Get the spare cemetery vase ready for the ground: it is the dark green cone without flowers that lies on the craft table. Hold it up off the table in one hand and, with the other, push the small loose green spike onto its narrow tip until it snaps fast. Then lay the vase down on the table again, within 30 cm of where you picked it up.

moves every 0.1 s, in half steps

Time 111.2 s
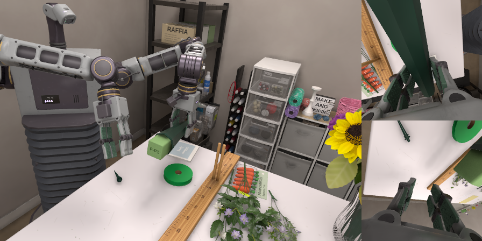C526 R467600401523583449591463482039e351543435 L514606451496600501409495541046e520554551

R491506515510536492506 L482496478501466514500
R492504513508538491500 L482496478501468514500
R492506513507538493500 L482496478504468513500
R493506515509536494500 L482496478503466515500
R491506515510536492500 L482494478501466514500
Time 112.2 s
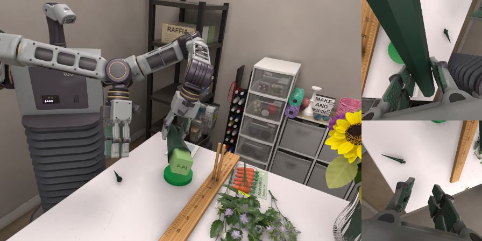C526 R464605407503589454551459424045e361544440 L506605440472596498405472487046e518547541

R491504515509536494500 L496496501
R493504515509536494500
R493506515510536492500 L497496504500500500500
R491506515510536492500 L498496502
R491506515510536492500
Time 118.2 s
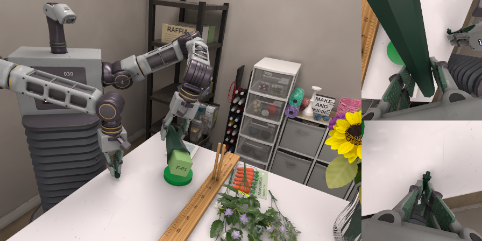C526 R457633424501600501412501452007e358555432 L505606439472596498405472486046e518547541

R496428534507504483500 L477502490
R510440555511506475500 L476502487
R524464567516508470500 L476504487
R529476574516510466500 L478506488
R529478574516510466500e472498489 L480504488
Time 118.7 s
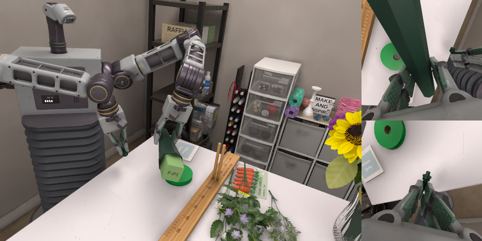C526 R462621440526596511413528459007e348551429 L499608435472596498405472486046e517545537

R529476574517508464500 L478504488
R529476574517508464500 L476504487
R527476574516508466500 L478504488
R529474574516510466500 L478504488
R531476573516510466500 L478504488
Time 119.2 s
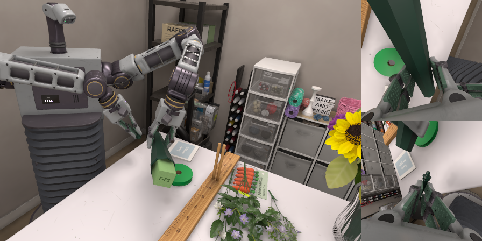C526 R471616459555581520424559473007e342549427 L494610431472596498405472486046e515543533

R531478567514508466500 L478504488
R532480534514508468500 L481502491
R536482501513506472500 L487500494
R535486474510504477500 L492498497
R528492460507504485500
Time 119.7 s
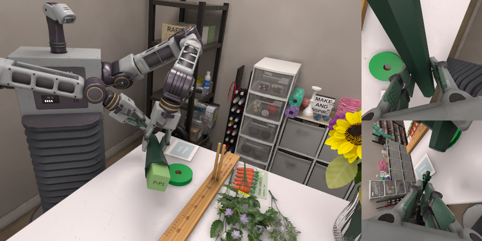C526 R480612462574563524439578484007e342551426 L491611429472596498405472486046e514541529

R519492463504504491500
R513494474503502492500
R504496487501502496500
hold
R498496502
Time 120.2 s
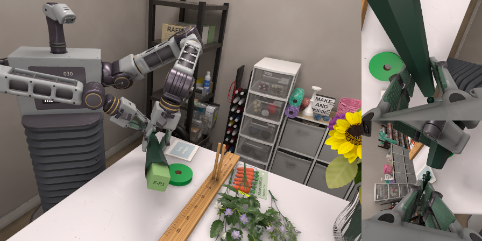C526 R483611457577559524442581486007e341556424 L491611429472596498405472486046e514541530

hold
hold
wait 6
R496498499
R494500497502500500500
R493500495
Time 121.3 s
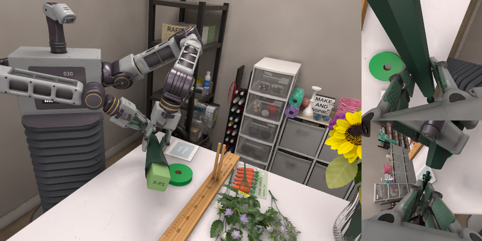C526 R483612456577559524442580487007e341557424 L491611429472596498405472486046e514541530

R493500495502500500500
R497498495
R499498496
R498496498
R496496497
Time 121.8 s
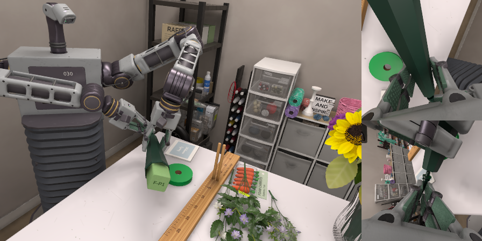C526 R483612455577559525442580488007e340559423 L491611429472596498405472486046e514541530

hold
R498498502
hold
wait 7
R496498501
R496498499
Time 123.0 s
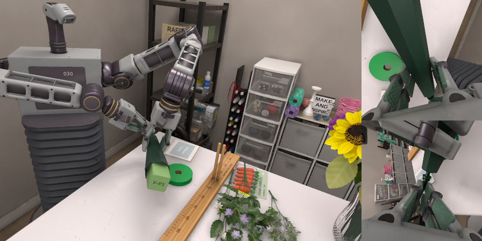C526 R483612454577559525442580487007e340559422 L491611429472596498405472486046e514541530

R496496497
R498496498
R498496498
R498496498
R499496496
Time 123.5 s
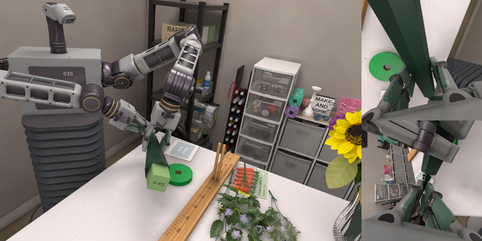C526 R483612453577559525442580487007e340560422 L491611429472596498405472486046e514541530

hold
R496496499500500498500
R496496501
hold
hold
R499496496
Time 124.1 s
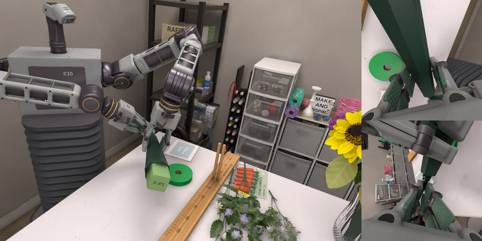C526 R483612453577559525442581488007e340561422 L491611429472596498405472486046e514541530

R500496490
R501496486
R499496484
R500494480
R500494478
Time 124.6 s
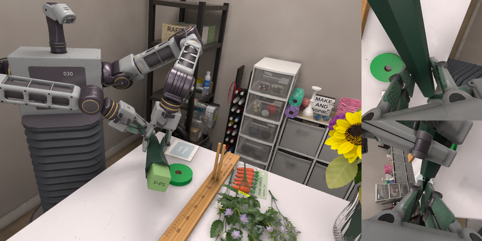C526 R483612451576559527442581487007e340564421 L491611428472596496405472486046e514541530

hold
R499496482
hold
hold
R497494491
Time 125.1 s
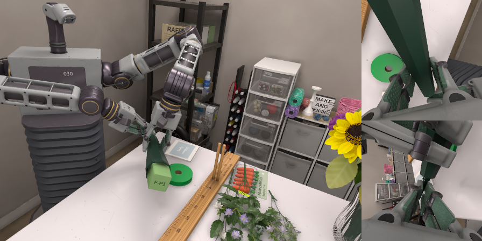C526 R483612450576559527442581487007e340564421 L491611428472596496405472486046e514541529

R496496499
R495496505
R495496507
R496496509
R496496509
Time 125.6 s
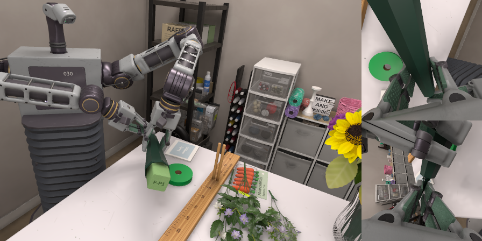C526 R483612452577559525442581488007e340562422 L491611429472596498405472486046e514541530

hold
hold
R497496506500500500537
hold
hold
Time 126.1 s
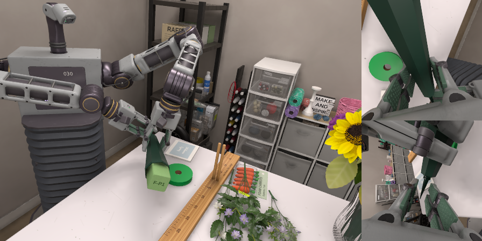C526 R483612452577559525442581488037e340561422 L491611429472596498405472486046e514541530

hold
R496498501
hold
R494496501
R476490496
R453480489500500500503 L499496506e495496495
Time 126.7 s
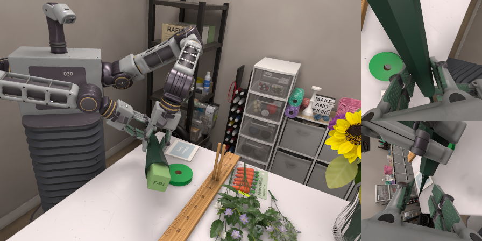C526 R481612452577559525442581488045e338560421 L491611429472596498405472486046e514541530

R428468481 L509498520499506496500
R411456478500498500510 L522498536497514491500
R407442477 L542500560498522487500
R414438478500500500510 L555502575499526486500
R428440483 L555504575499526486500
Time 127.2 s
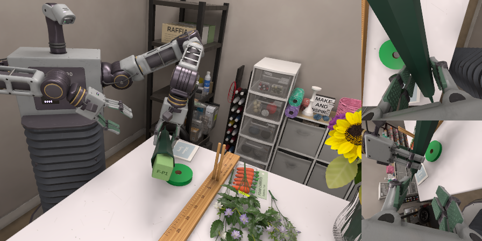C526 R458598445577558525443581488065e315558419 L501612442480598499402480503046e517547541

R439448487500498502500 L547502564499522486500
R446454486500498502505 L543502557499520486500
R457464488 L536502547500518488500e514548537
R472476495 L529500540499514492500
R480482496 L528500538499512492500e503526527
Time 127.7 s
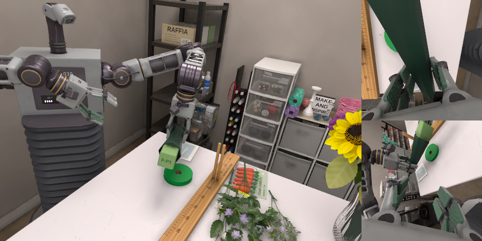C526 R447589442577559525442581488070e303558420 L511614454489599500402490519046e522561554

R482484497 L528502538499512492500e492498531
R482486499 L531502540501512492500e480466533
R488490500 L544504549499514492500e467444539
L557506553499514492500e468456543
L572510554497512491500e475476538
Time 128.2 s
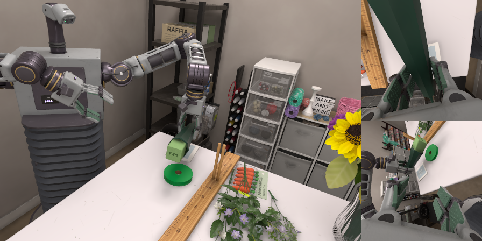C526 R445587441577559525442581488070e300558421 L522616464496600500405496530046e515553565

L582516550499510494500e483488527
L590518543499506496500e491496517
L591520537501504496500e499504508
L574534528e507510495
L554554518
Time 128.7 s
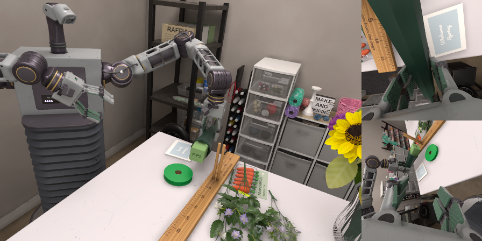C526 R445587442577559525442580488070e300558421 L546625475499600500407499536046e513552570

L529562507498500498500
L512556502
L500538500
L496522501
hold
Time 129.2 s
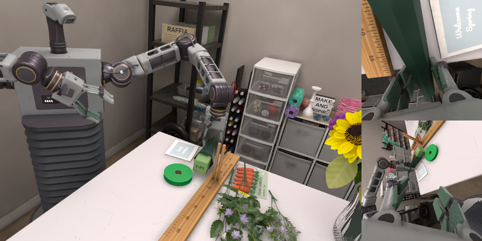C526 R445587441577559525442580488070e300558421 L549637476500600499407500536046e515555569

L498498502
hold
hold
L498496502500500500520
hold
L496496501
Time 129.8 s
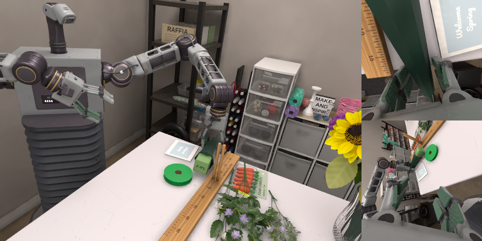C526 R445587441577559525442580488070e300558421 L549637476500600500407500536065e515555569

hold
hold
L498482502
L498462502
L495436503
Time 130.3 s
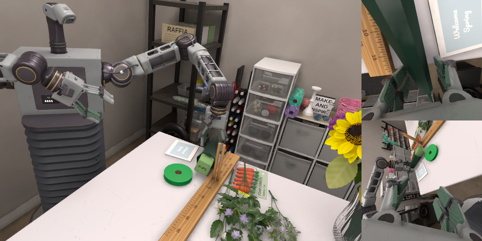C526 R445587441577559525442580488070e300558421 L549633476500600499407500536066e515555569

L489418504500500500511
L481410507e486480508
L472410509500500500518e484476509
L467410512
L467414512500500500505
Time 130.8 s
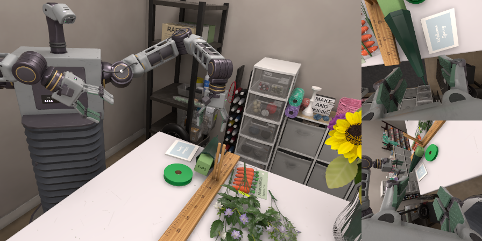C526 R445587441577559525442580488070e300558421 L544611477500600499407501536086e510549574

L472430511
L478446508
L485468503
L493488503502500500500
hold
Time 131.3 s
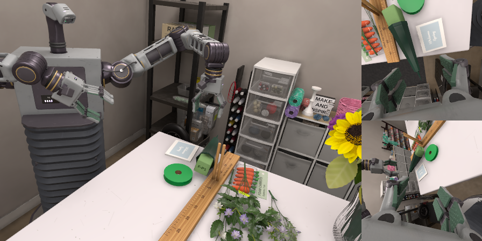C526 R445587442577559525442580488070e300558421 L539599479500600500407500536090e508547575

hold
hold
hold
hold
hold
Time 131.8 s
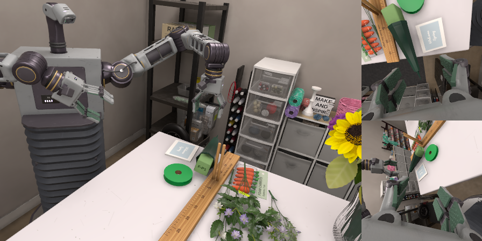C526 R445587442577559525442580488070e300558421 L540599479500600500407500536090e508547575

L498496502
hold
hold
hold
hold
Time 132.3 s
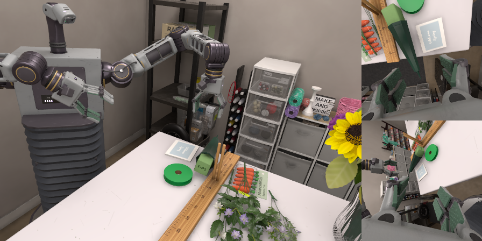C526 R445587441577559525442580488070e300558421 L540599479500600500407500536090e508547575

done
